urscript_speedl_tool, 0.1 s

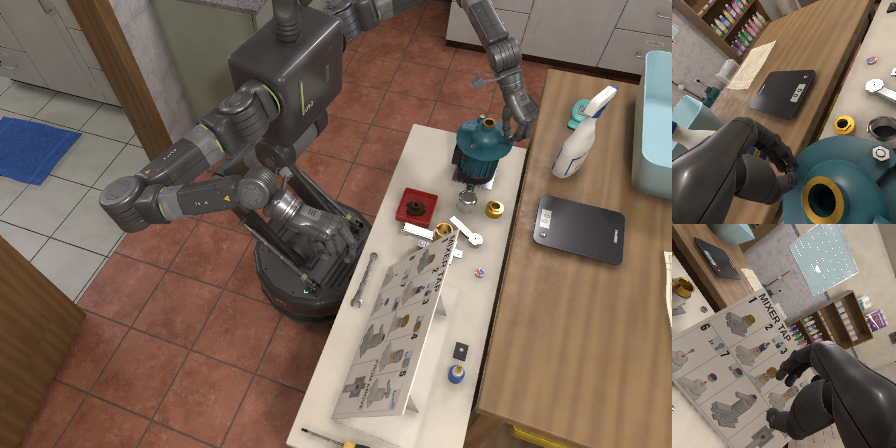R -38 904 544, 25 88 -39, 94 -32 -11, 35, tips 15 22 125, 24 72 126, 6 72 125, -10 40 66, -21 39 60. L 440 1002 976, 0 100 1, -57 -1 82, 6, tips 16 -36 125, 24 -57 126, 7 -57 126, -10 -42 58, -22 -41 54. Base. Camera 1976, -3 82 57, 100 4 0

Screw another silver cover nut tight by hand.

speedl(in_tool([0.000, 0.000, 0.000, 0.00, 0.00, 0.00]), a=5) # right
rq_move(160) # right
set_thumb([0.000, 0.000, 0.000]) # right
set_index([0.000, 0.000, 0.000]) # right
set_middle([0.000, 0.000, 0.000]) # right
set_ring([0.000, 0.000, 0.000]) # right
set_little([0.000, 0.000, 0.000]) # right
speedl(in_tool([0.005, -0.002, -0.001, 0.03, 0.01, 1.36]), a=5) # left
rq_move(255) # left
set_thumb([0.000, 0.000, 0.000]) # left
set_index([0.000, 0.000, 0.000]) # left
set_middle([0.000, 0.000, 0.000]) # left
set_ring([0.000, 0.000, 0.000]) # left
set_little([0.000, 0.000, 0.000]) # left
set_base([0.000, 0.000, 0.00])
